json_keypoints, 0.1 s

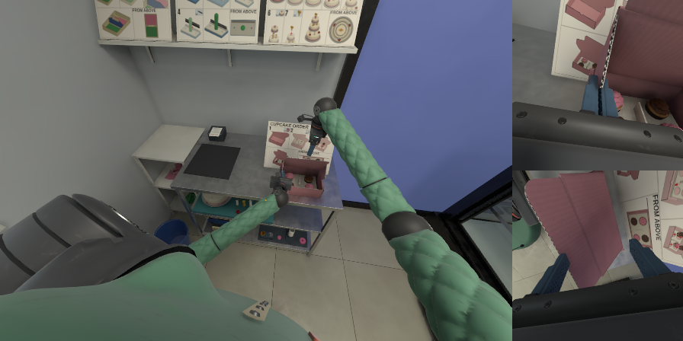R 864 150 296, 4 8 -100, 97 24 6, 90. L 793 253 119, 93 33 -18, 33 -94 -1, 2. Base. Head 30 46. Camera 135 43 841, 60 34 -72, 50 -87 0
{"right": {"points": [858.9, 140.9, 415.2, 810.7, 137.1, 292.4, 917.1, 163.3, 298.8]}, "left": {"points": [681.9, 213.7, 140.0, 796.9, 242.9, 118.6, 789.4, 263.8, 118.8]}, "base": [0.0, 0.0, 0.000], "head": [0.519, 0.798]}

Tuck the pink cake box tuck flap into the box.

{"right": {"points": [866.9, 159.1, 396.7, 814.9, 141.0, 276.8, 918.1, 178.4, 276.6]}, "left": {"points": [682.2, 213.8, 139.6, 796.8, 244.1, 118.3, 789.9, 263.3, 118.4]}, "head": [0.517, 0.799]}
